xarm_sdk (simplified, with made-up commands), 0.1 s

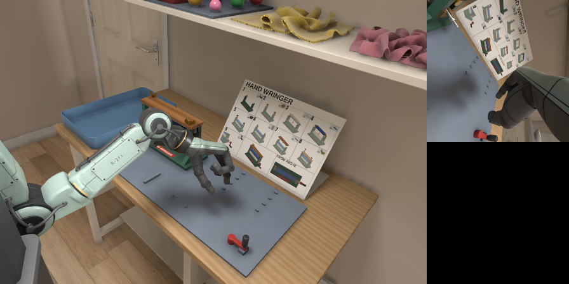R 130 -534 136, -45 -23 -86, 33 -94 8, 21, tips 20 28 149, 20 84 150, 8 53 89, -13 48 80. Base. Camera -455 -267 713, 77 -32 -56, -34 -94 6
arm.set_servo_cartesian([129.8, -534.1, 135.9, 174.9, 30.3, 16.8])
arm.set_gripper_position(157)
arm.move_thumb(19.7, 28.2, 148.6)
arm.move_index(19.7, 84.4, 150.1)
arm.move_middle(8.2, 52.7, 89.2)
arm.move_ring(-13.2, 48.3, 79.8)
base.move(0.0, 0.0, 0.0)

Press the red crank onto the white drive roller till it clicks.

arm.set_servo_cartesian([87.3, -533.7, 107.9, 175.5, 36.9, 20.1])
arm.set_gripper_position(156)
arm.move_thumb(18.9, 28.2, 148.8)
arm.move_index(18.9, 84.1, 150.1)
arm.move_middle(8.1, 52.8, 88.9)
arm.move_ring(-13.3, 48.5, 79.2)
base.move(-0.1, 0.0, 0.0)
